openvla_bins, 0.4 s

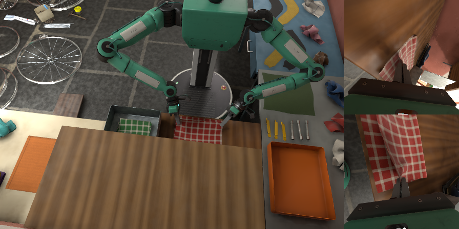R 37 42 1373, 23 85 47, -13 51 -85, 2. L 285 57 1362, -62 76 20, -30 0 -95, 2. Base. Camera 1277, -1 -47 -88

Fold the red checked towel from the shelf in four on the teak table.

131 115 149 123 128 129 2 132 114 151 101 133 138 0 128 128 128
